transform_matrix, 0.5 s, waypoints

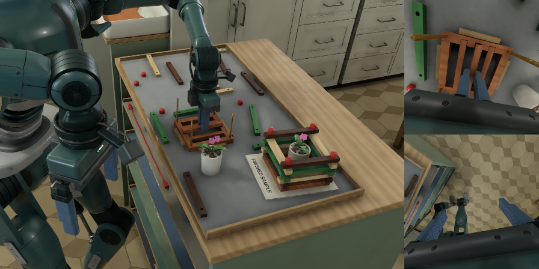R 367 -311 290, 0 0 -100, 0 -100 0, 110. L 373 254 48, 1 0 -100, 64 -77 1, 11. Base. Camera 651 -709 781, -22 76 -61, 95 31 5
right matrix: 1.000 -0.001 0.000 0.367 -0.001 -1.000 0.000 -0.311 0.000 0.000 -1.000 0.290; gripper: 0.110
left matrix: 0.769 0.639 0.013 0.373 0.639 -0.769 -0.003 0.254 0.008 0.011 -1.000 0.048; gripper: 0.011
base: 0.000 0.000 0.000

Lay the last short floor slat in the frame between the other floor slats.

right matrix: 1.000 -0.001 0.001 0.366 -0.001 -1.000 0.000 -0.311 0.001 0.000 -1.000 0.290
left matrix: 0.770 0.616 0.167 0.373 0.637 -0.757 -0.144 0.258 0.037 0.218 -0.975 0.046; gripper: 0.000
